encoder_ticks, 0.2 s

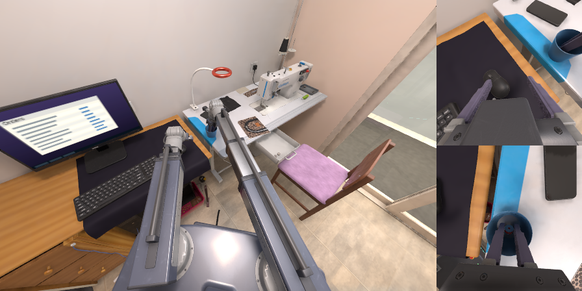R joints -26 146 163 5 -78 155, 727 179 789, 15 18 -97, 76 -64 0, 20. L joints 15 5 14 0 -54 0, 590 315 828, 57 15 -81, 26 -97 0, 80. Torso joints 531. Camera 37 14 1478, 64 11 -76, 17 -99 0
1757,146,163,2110,1166,3813,20,2218,5,14,2047,1433,2047,80,531

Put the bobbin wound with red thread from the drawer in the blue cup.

1756,146,163,2110,1165,3813,30,2218,5,14,2047,1433,2047,80,531
